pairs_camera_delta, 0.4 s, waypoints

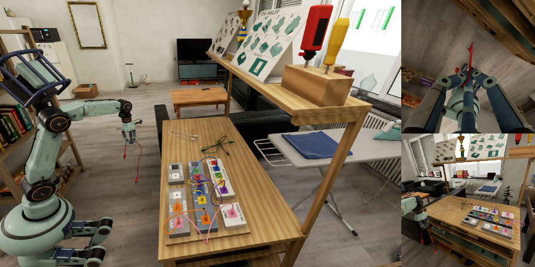R -462 51 1253, -1 87 50, 24 49 -84, 0, tips 0 -6 148, 5 3 149, -5 4 149. Base. Camera 1580, 0 -87 -50

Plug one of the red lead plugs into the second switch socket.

position x=+0 y=+1 z=+1 grip=+11 thumb thumb_x=+0 thumb_y=+14 thumb_z=-7 index index_x=-20 index_y=-12 index_z=-14 middle middle_x=+18 middle_y=-11 middle_z=-12 | base forward=+1 left=+0 turn_left=+0.0
